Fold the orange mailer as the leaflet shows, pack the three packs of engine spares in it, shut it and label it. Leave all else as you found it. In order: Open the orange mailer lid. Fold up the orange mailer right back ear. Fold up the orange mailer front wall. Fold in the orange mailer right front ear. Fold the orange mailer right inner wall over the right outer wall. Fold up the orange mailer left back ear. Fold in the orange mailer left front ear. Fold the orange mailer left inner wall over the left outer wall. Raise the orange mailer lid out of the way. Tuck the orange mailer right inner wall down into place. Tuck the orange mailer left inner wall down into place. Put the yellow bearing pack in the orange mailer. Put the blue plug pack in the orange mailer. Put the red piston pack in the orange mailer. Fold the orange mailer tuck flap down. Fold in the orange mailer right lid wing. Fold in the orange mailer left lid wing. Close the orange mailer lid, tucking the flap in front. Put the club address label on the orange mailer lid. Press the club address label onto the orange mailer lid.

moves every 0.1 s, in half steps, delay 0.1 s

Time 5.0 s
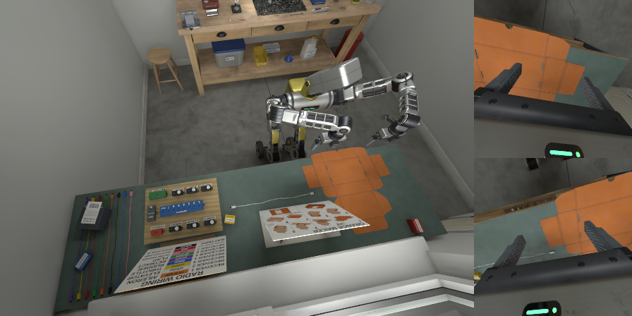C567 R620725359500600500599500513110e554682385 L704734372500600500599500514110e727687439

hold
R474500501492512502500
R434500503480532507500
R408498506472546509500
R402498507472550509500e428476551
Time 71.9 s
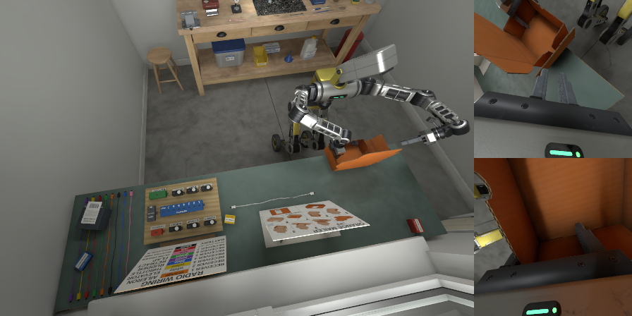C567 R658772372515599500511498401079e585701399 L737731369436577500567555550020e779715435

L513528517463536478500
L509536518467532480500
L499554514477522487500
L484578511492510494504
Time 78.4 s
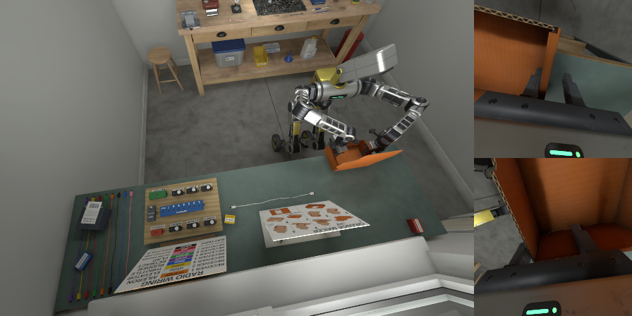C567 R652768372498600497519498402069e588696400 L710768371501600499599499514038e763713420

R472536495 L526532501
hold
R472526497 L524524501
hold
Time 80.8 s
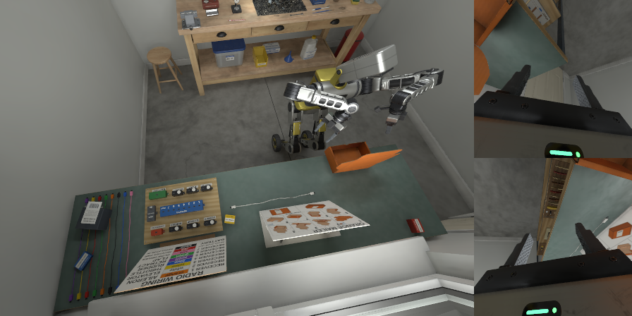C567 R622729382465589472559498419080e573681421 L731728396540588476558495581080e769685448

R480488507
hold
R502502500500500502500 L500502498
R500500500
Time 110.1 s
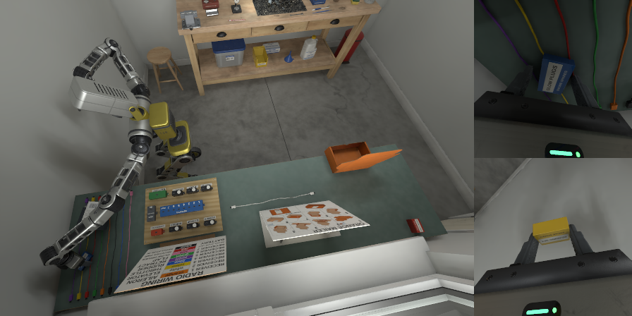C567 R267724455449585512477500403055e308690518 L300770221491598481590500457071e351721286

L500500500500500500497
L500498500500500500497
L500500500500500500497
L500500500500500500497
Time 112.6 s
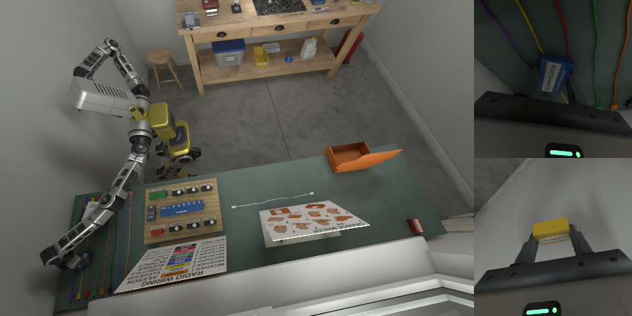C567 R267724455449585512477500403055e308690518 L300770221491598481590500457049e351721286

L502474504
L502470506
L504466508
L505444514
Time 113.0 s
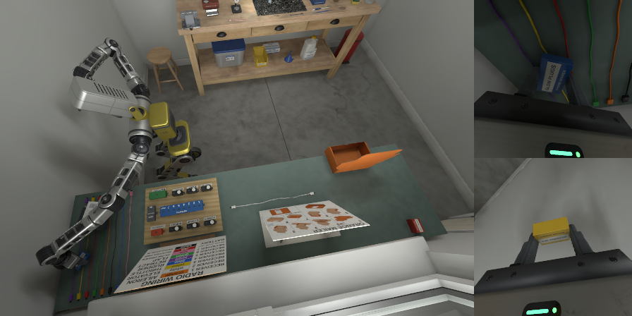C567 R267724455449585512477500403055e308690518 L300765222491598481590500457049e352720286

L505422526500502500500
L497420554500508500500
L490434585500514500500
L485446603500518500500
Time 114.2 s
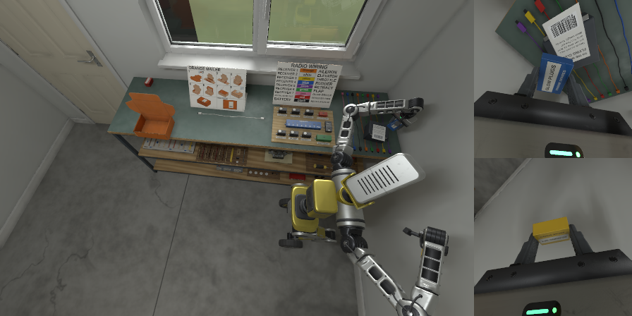C564 R706762248546585473550500586055e648728200 L731769423519598511451500587049e662752438

L472484378499510503500e515464484
L471488377497510503500
L468490375496510501500
L469492377498510501500
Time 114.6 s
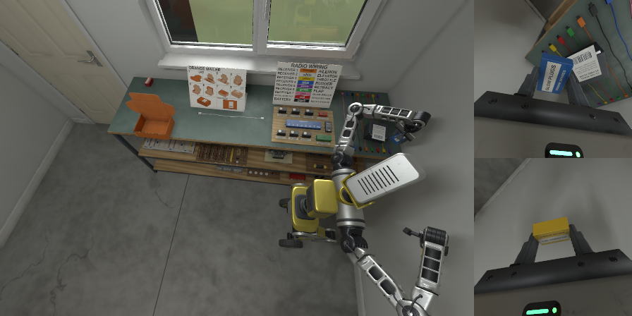C564 R706762248546585473550500586055e648728200 L725765397519598510458499591049e665745435

L467492378498510501500e529448462
L466492376498510501500e530442453
L469492384499510503500e531446449
L482496426
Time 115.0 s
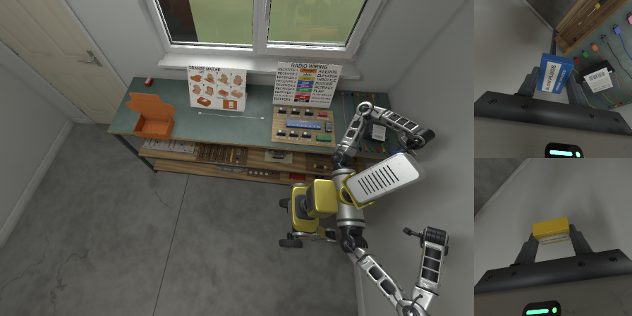C564 R706762248546585473550500586055e648728200 L718763371520598509464499593049e671734427

hold
L499502496
L499502498496502501500
hold
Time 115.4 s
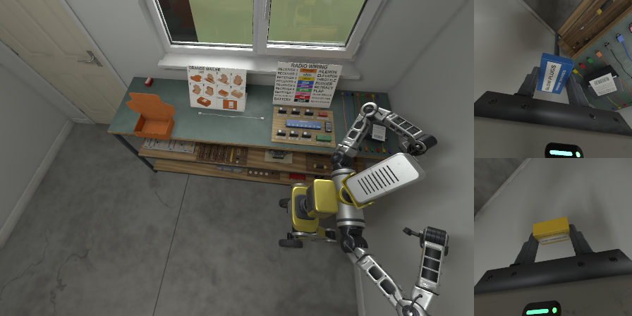C564 R706762248546585473550500586055e648728200 L716763365520598508466499594049e674730423

hold
hold
B500500504
B500500508
B500500507
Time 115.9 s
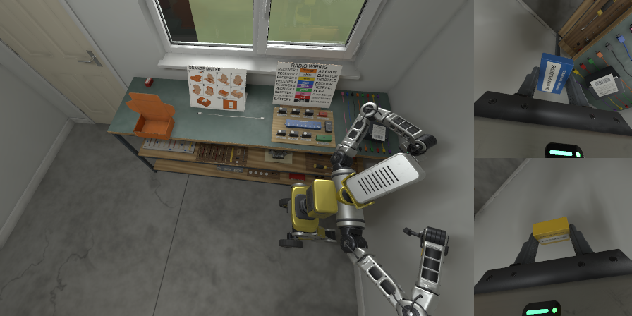C564 R706762249546585473550500587055e649728200 L716763365519598507466500594049e673730423

B499500503
B496500500
B491500500
B487500500
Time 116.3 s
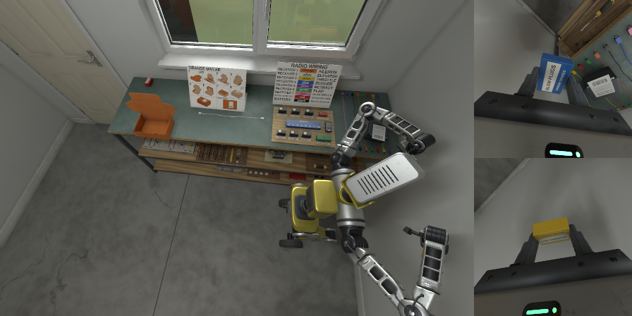C564 R707762250546585474549500587055e650728201 L715763367519598507465500594049e671730424

B483500500
B480500499
B476500500
B472500500
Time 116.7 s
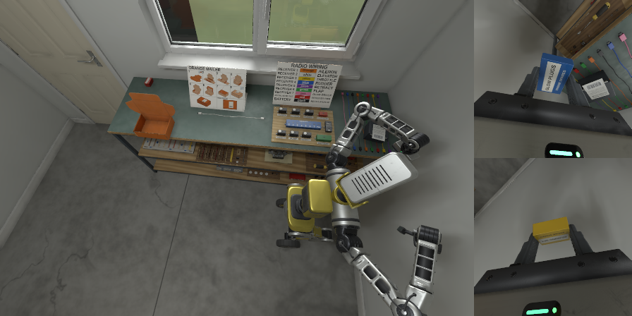C564 R700762250546585474549500587055e643728201 L708763367519598507465500594049e664730424

B468500500
B464500500
B461500500
B458500499
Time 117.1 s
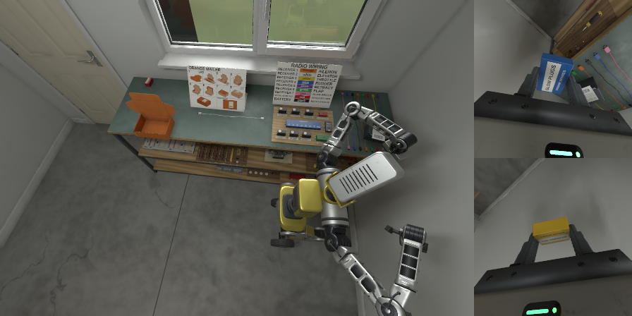C564 R686762251546585474549500587055e629728202 L694763368519598507465500594049e651730425

B454500499
B451500500
B448500500
B445500500
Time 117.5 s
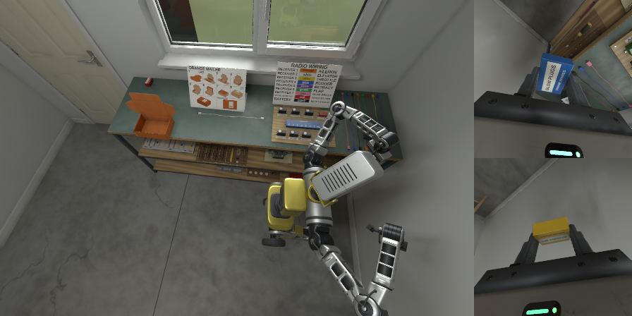C564 R666762253546585474549500587055e609728204 L674763370519598507465500594049e631730427

B442500500
B440500500
B438500499
B436500499
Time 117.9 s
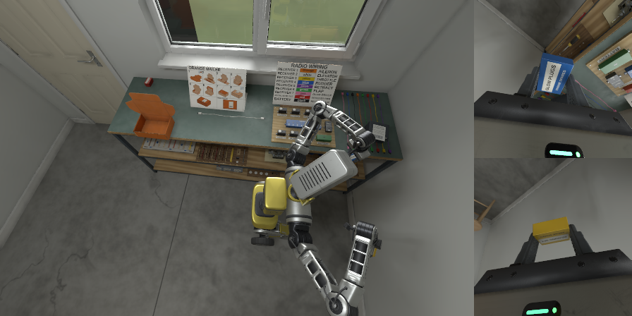C564 R641762255546585474549500587055e584728205 L649763371519598507465500594049e606730429

B433500500
B431500500
B430500499
B429500499
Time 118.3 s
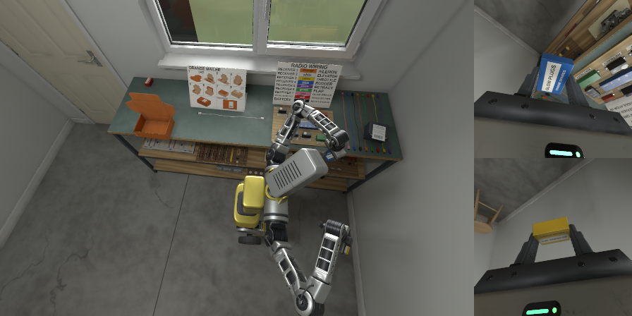C564 R611762257546585474549500587055e554728208 L620763374519598507465500594049e577730431

B428500500
B427500500
B426500500
B425500499
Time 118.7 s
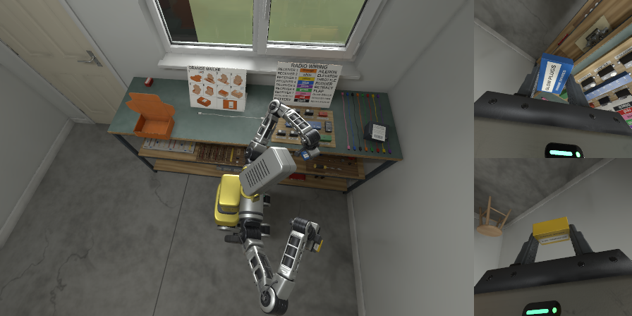C564 R580762259546585474549500587055e522728210 L588763376519598507465500594049e545730433

B425500499
B425500500
B425500500
B425500499
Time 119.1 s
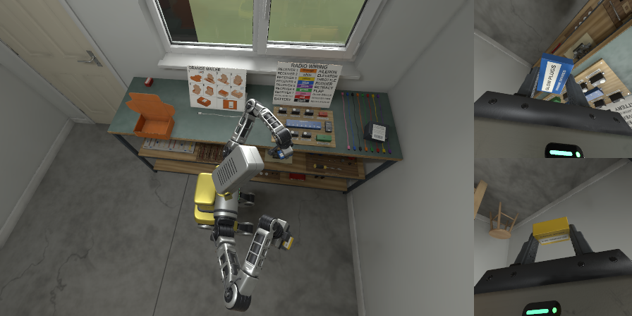C564 R547762262546585474549500587055e489728213 L555763378519598507466500594049e512730436

B426500499
B427500500
B428500500
B429500500
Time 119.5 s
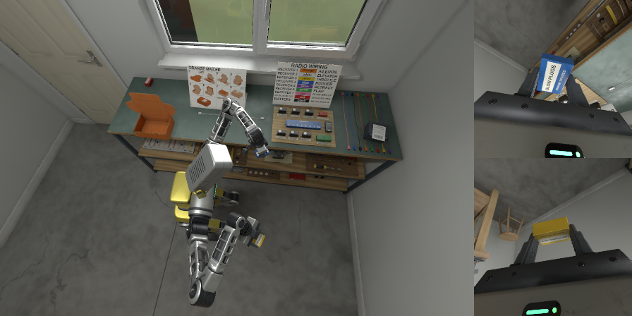C564 R514762264546585474550500587055e456728215 L523763381519598507466500594049e480730439

B431500499
B433500499
B434500500
B436500500
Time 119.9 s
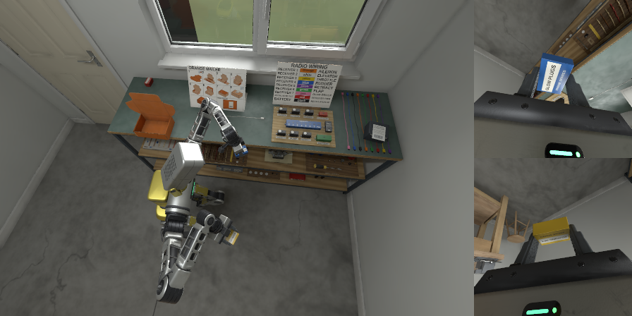C564 R483762267546585473550500587055e426728218 L492763383519598507466500594049e450730441

B438500500
B441500499
B444500499
B447500500
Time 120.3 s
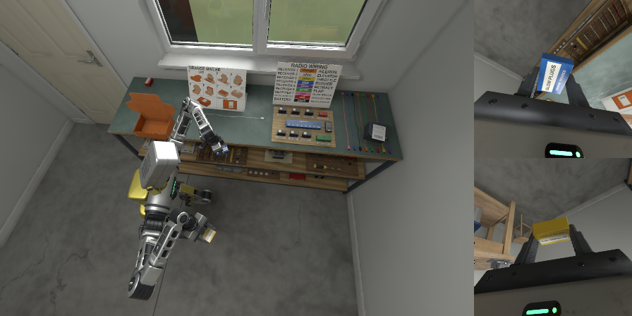C564 R456762269546585473550500587055e398728220 L465763386519598507466500594049e422730443

B449500500
B452500500
B456500500
B459500500
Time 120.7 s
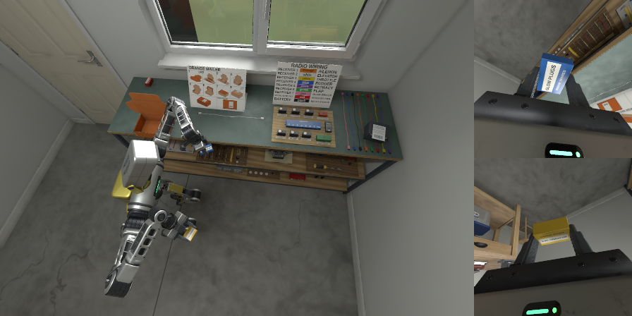C564 R433762271546585473550500587055e376728222 L442763388519598507466500594049e400730445

B463500500
B466500500
B470500499
B474500499
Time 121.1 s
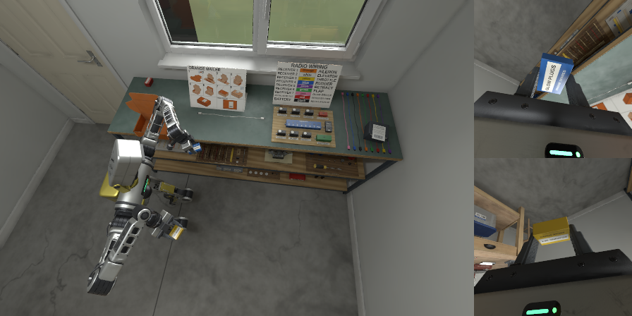C564 R416762272546585473550500587055e359728224 L426763389519598507466500594049e383730447

B477500500
B481500500
B485500500
B490500500
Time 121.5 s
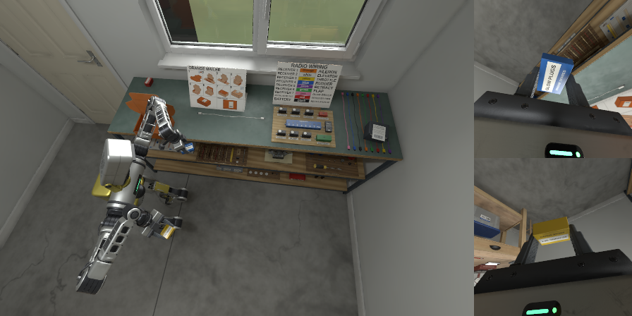C564 R406762273546585473550500587055e348728224 L415763390519598507466500594049e373730447

B494500500
hold
hold
hold
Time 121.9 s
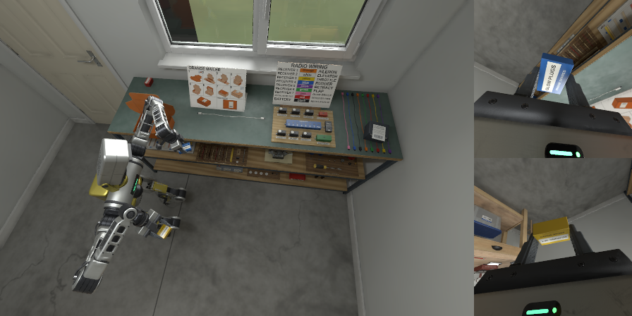C564 R403762273546585473550500587055e345728225 L412763390519598507466500594049e370730448

B500500502
B499500506
B499500513
B500500520
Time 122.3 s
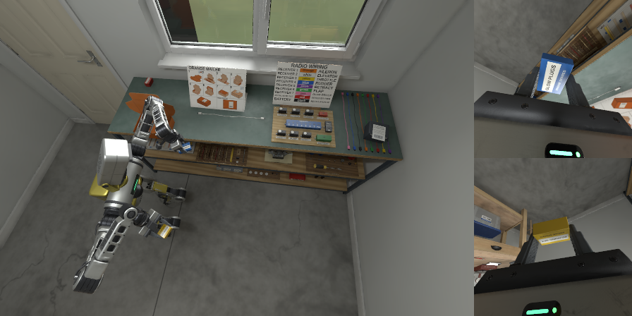C564 R404762274546585474549500587055e346728225 L412763391519598507465500594049e369730448

B500500527
B500500534
R501500502 L498500501 B500500541
L499500503 B500500547
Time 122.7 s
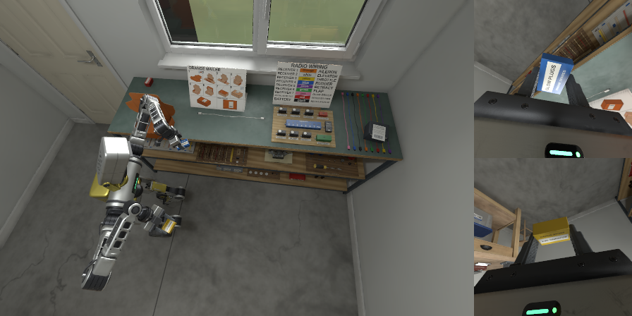C564 R408762281548585477542500591055e355728228 L408763398519598508458500591049e360730452

B500500552
B500500557
B500500562
B500500567
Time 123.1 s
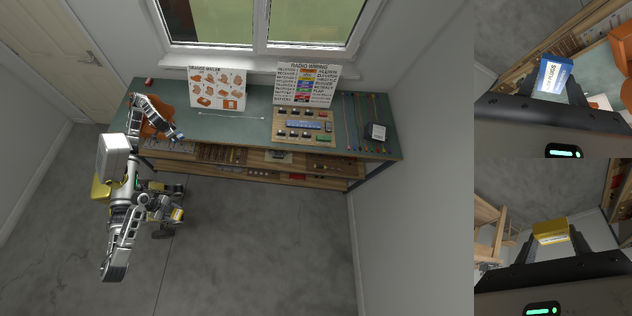C564 R417762296551585485528500596055e373728235 L397763411517598511444500583049e342730457

B500500571
B500500574
B500500577
B500500580
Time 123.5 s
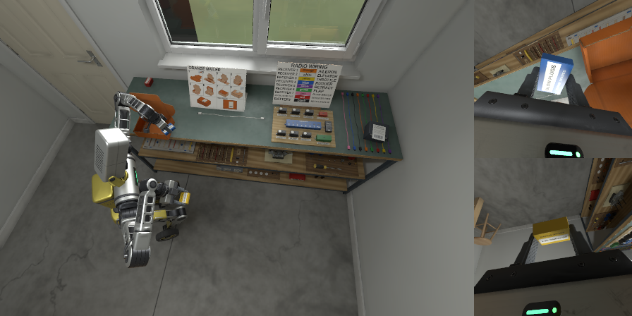C564 R424762318553585496506500600055e394728249 L380763427514598515428500569049e316730459

B500500582
L498500501 B500500583
B500500583
B500500583
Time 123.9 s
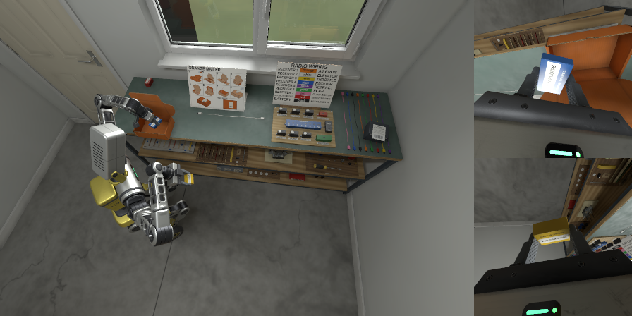C564 R426762345552585509481500598055e414728270 L357763439510598518413500549049e287730455

B500500583
B500500582
B500500580
B500500577
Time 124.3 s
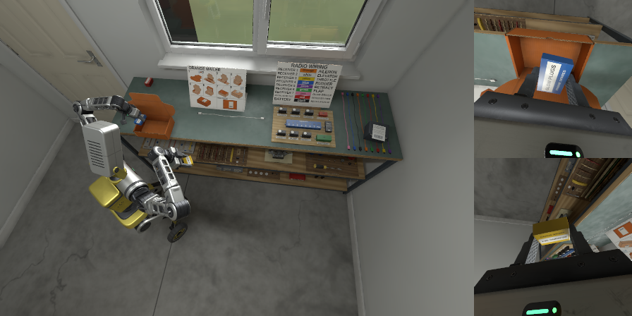C564 R421762372548585522457500590055e429728297 L330763446506598520403500526049e259730444

B500500575
B500500572
B500500567
B500500563
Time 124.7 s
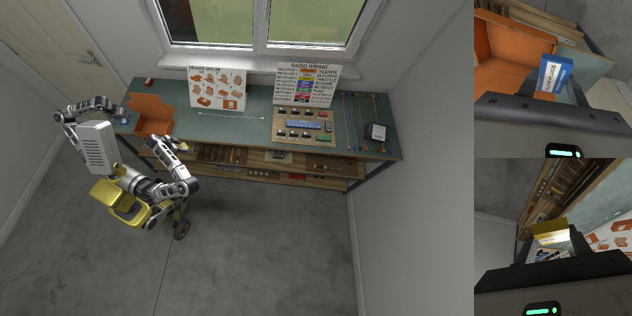C564 R411762395542585533438500578055e436728323 L306763446501598520400500503049e236730427

L502500499 B500500558
B500500553
B500500547
B500500541
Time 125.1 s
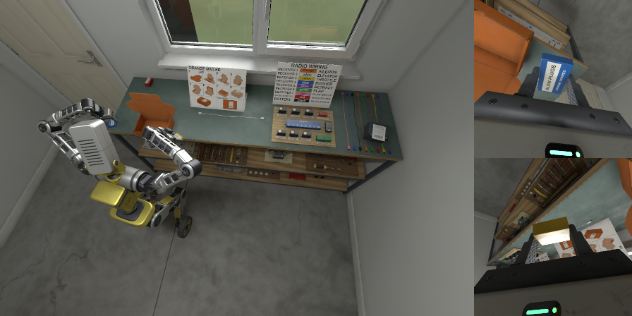C564 R400762410535585540425500566055e437728345 L287763442497598520401500485049e222730411

B500500535
B500500529
L503498501 B500500522
B500500514
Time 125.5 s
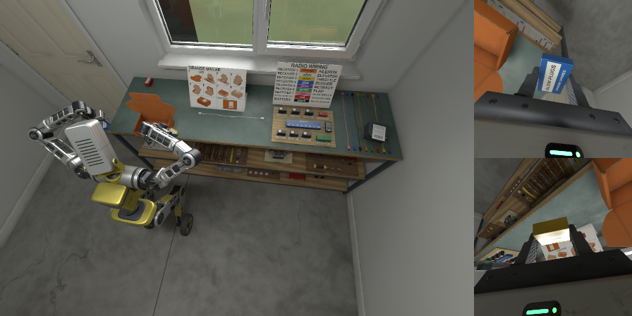C564 R392762419530585543418500557055e435728358 L276763437495598520403500474049e215730400

R501500497 B500500507
hold
hold
hold
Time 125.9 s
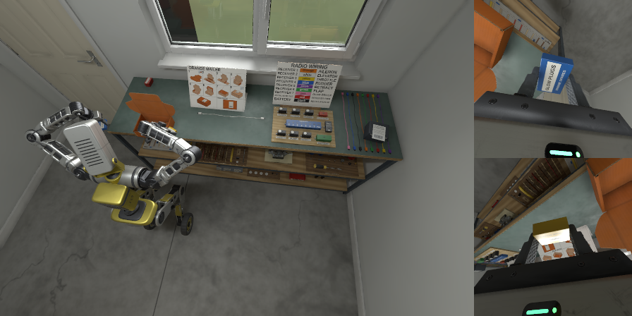C564 R390762421529585544416500555055e435728361 L274763436494598520404500471049e214730397

hold
R462514531500492500500 L502508516500506500500
R424528561500484500500 L504516535500514500500
R408534575500482500500 L503520544500516500500
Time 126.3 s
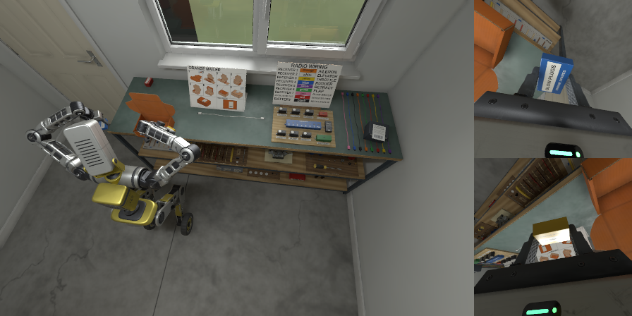C564 R384764425527585545414500551055e433727363 L274764439495598520403500474049e214731398

R407532573500480500500e436474576 L506518540500516500500
R409532573501480502500e433482573 L507518538500518500500
R410532575501480502500e431494574 L505518538500516500500
R408534575502480499500e430502572 L504518541500516500500
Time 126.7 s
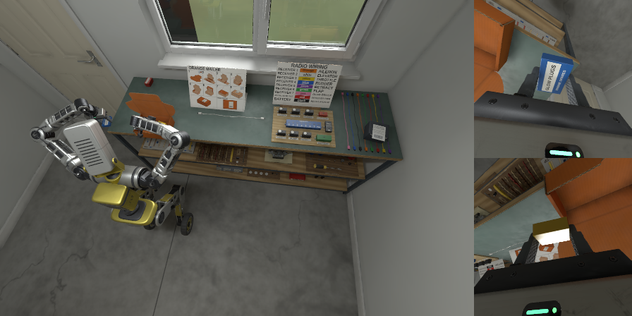C564 R364771441521585548408500539055e419721381 L275768448498598520401500487049e216733402

R409532573502480499500e427508569 L505518538500516500500
R409532573501482502500e427516564 L505518538502516499500
R409532573501482502500e426522560 L505518538502516499500
R407532573503480501500e422528555 L506518540500516500500
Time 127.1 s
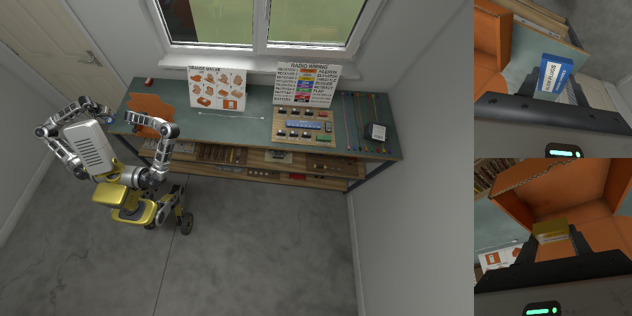C564 R345779457514585551403500525055e403723396 L276772456500598521400500499049e218734406

R414530569503480501500 L505518537500516500500
R448518544 L504510522
hold
hold
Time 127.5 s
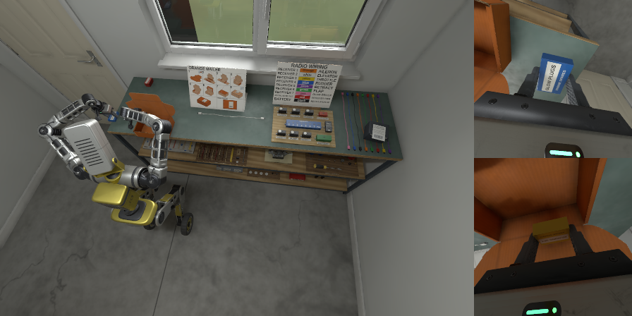C564 R330784468508585552401500515055e389729406 L277775463502598520400500508049e220736409

R502500499500498500500 L500500500
R500500500
hold
R500504500
